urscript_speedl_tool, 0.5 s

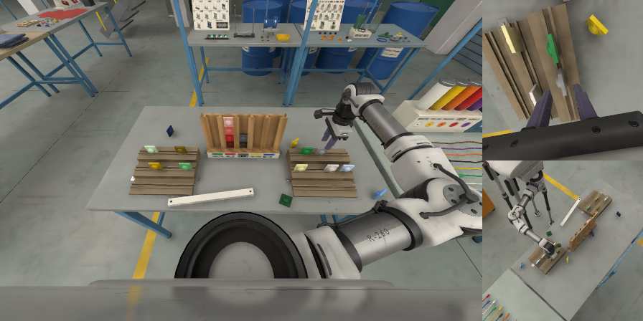R 361 509 456, 0 100 0, 2 0 100, 36. Base. Head 0 54. Camera 644, 0 81 58, 100 0 0

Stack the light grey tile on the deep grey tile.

speedl(in_tool([0.000, 0.000, 0.061, 0.00, 0.00, 0.00]), a=5)
rq_move(255)
set_base([0.000, 0.000, 0.000])
set_head([0.00, 0.00])
